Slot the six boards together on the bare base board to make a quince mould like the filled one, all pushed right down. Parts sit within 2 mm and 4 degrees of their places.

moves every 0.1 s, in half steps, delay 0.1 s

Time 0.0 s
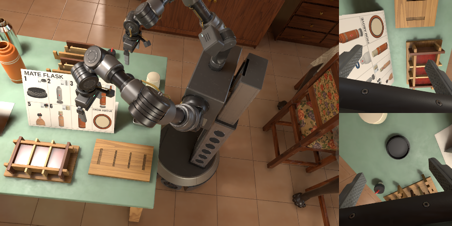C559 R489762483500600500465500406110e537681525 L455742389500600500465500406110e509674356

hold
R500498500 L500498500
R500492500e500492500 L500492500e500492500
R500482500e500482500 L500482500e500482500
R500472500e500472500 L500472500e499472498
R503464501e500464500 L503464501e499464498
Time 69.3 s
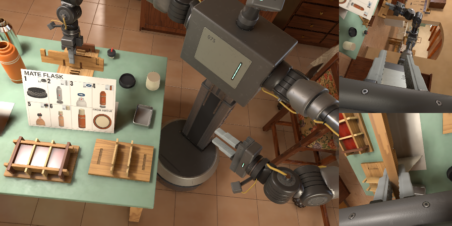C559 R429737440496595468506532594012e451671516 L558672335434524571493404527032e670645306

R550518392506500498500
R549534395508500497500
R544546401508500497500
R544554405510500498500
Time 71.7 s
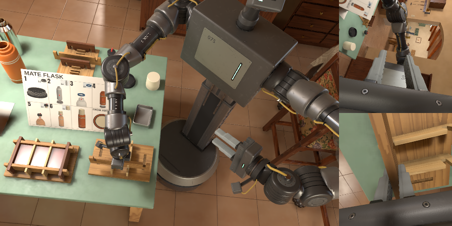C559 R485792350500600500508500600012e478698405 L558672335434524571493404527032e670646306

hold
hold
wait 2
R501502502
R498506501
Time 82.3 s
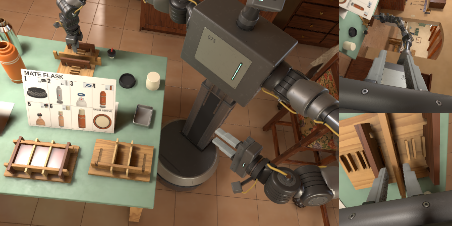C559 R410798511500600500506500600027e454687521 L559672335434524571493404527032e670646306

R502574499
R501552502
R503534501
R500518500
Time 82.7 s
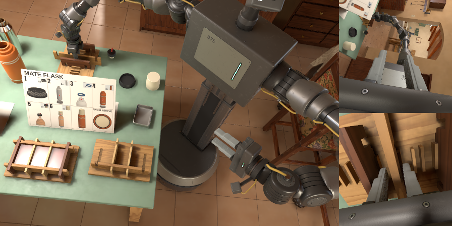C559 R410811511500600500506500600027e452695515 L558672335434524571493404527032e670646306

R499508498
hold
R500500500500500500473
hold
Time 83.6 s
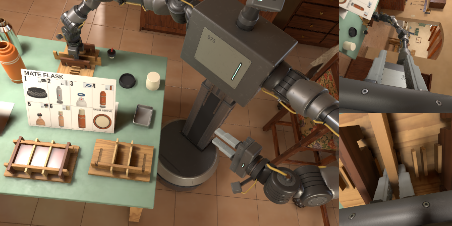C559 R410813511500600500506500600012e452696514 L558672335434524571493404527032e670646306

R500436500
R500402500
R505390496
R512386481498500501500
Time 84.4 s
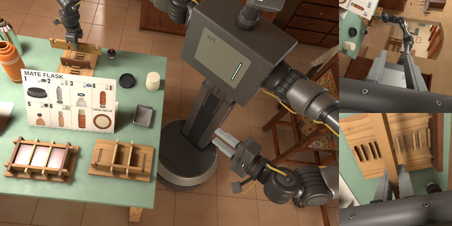C559 R414782504499600497506503600012e460680531 L558672335434524571493404527032e670646306

R546418415477500500500
R549422412478500499500
R548424410483500500500
R547428408485500499500
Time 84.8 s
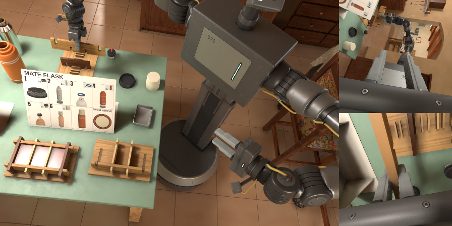C559 R423764486498598483506518598012e466677539 L558672335434524571493404527032e670646306

R547432406487500499500
R548436404489500498500
R550438403489500500500
R551440400491500499500
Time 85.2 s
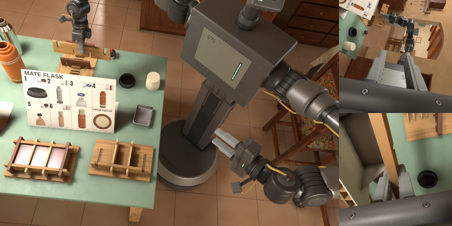C559 R431752471498597476506524597012e465676538 L558672335434524571493404527032e670646306

R549444401491500499500
R549452397
R550458392494500500500e454480432 Le500502500
R550470392
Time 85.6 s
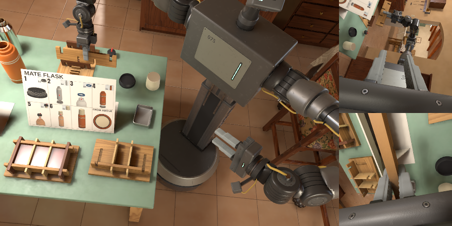C559 R442741449497595470507530595012e456673526 L558672335434524571493404527032e670646306

R551478394497500499500
R556492392
R557504394
R556520396502500499500
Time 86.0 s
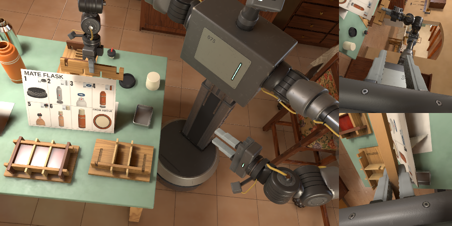C559 R451737431498595469507531595012e449670512 L558672335434524571493404527032e670646306

R557532400504500499500e466496374
R557544407506500498500e476500370
R557554411506500500500
R557562417508500499500
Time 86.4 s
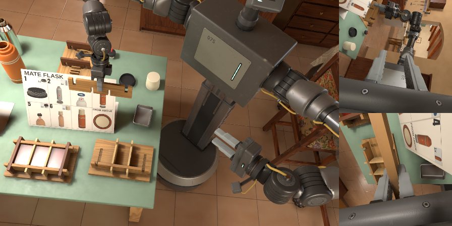C559 R461743412498596471507529596012e443669488 L558672335434524571493404527032e670646306

R555568422510500498500
R554574427513500500500
R554580431515500499500e523528366
R552584438521500499500e535524364
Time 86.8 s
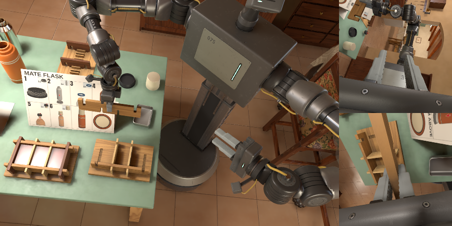C559 R472756396499598479508521597012e443675461 L558672335434524571493404527032e671646306

R549586442525500499500e546528364
R548590446523500500500
R543592450519500499500
R535584462513500500500
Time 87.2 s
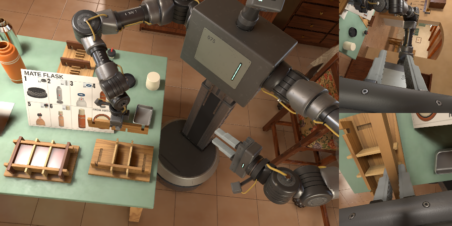C559 R482774384500600494508506599012e451682435 L558672335434524571493404527032e670646306

R524574472506500500500
R513558484
R506542493
R502526499
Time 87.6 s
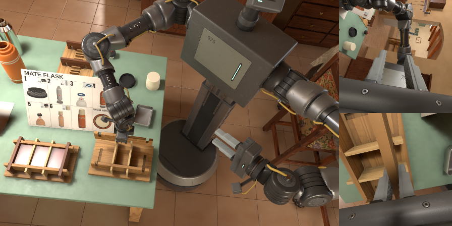C559 R487790378500600500508500600012e460694423 L558672335434524571493404527032e670646306

R500516500500500500500
hold
R500502500
hold
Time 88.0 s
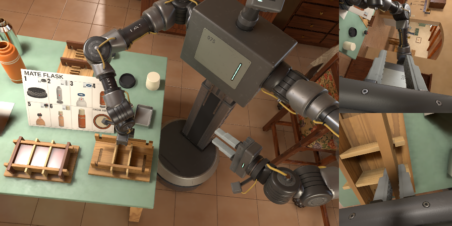C559 R488793377500600500508500600012e460695423 L558672335434524571493404527032e670646306

hold
R501502502
R501506502
R501510502
R500510500
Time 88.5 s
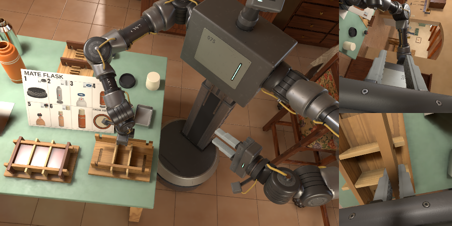C559 R488794378500600500508500600012e460696423 L558672335434524571493404527032e670646306

R500510500
R500510500
R498510501
R498512501
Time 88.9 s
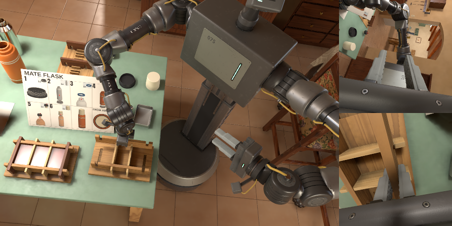C559 R488796377500600500508500600012e461697423 L558672335434524571493404527032e670646306

R501512502500502500500
R503512501
R500510500
R500510500
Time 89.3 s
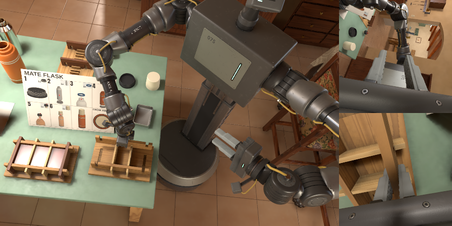C559 R488799378500600500509500600012e461699423 L558672335434524571493404527032e670646306

R500510500
R500510500
R500510500
R500512500
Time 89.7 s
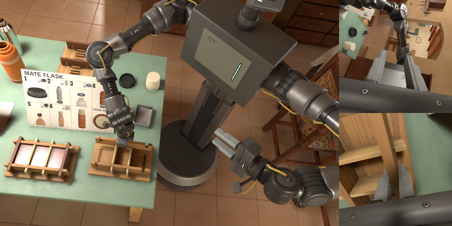C559 R487801378500600500509500600012e462701423 L558672335434524571493404527032e670646306

R501512502
R501512502
R500510500
R500510500
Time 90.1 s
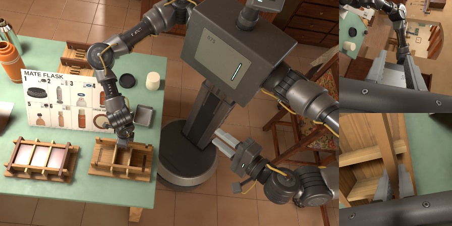C559 R487803378500600500509500600012e462702423 L558672335434524571493404527032e670646306

R500510500e504498494
R500512500e505500496
R500510500
R500510500
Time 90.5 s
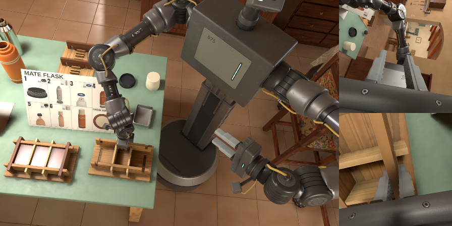C559 R487806378500600500509500600012e463703422 L558672335434524571493404527032e670646306

R500510500
R501512502
R501512502
R500512500
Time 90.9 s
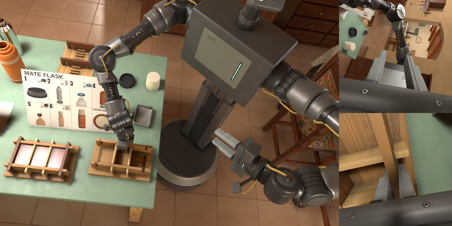C559 R488808378500600500509500600012e464704422 L558672335434524571493404527032e670646306

R500510500
R500510500
R500510500
R500510500
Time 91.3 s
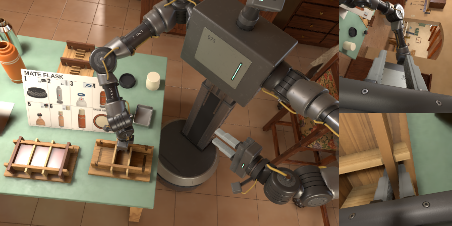C559 R487810378500600500509500600012e465706422 L558672335434524571493404527032e670646306

hold
R500504500
R501502502
hold
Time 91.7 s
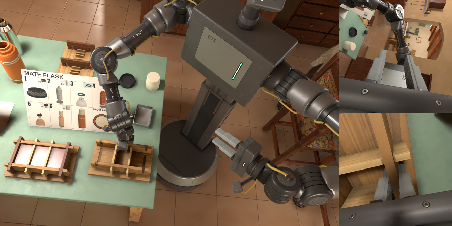C559 R487810378500600500509500600012e465706422 L558672335434524571493404527032e670646306

hold
hold
R500498500
hold
hold
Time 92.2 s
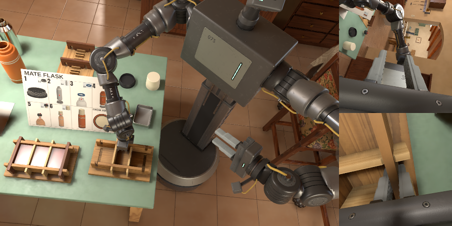C559 R488810378500600500509500600012e465706422 L558672335434524571493404527032e670646306

hold
hold
R501500502500500500515
hold
hold
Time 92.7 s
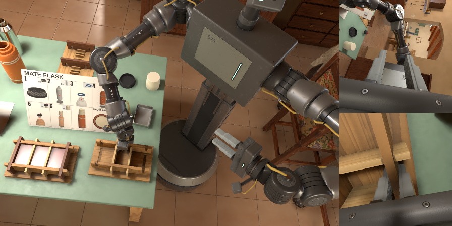C559 R488810378500600500509500600024e465706422 L558672335434524571493404527032e670646306

hold
R500490500
R500464500
R496434501
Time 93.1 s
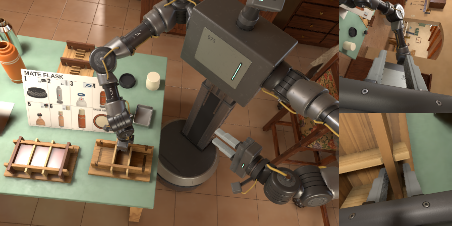C559 R488809378500600500509500600027e465706422 L558672335434524571493404527032e670646306

R486408509
R474398522
R457398535500500500500
R444406546
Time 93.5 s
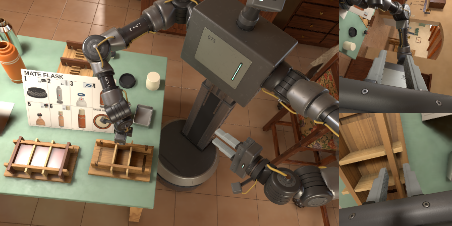C559 R484791380500600500509500600027e459696426 L559672335434524571493404527032e670646306

R435414554498500501500e451432576
R430420560496498501500e455432580
R427422563496498500500
R430426564496500500500
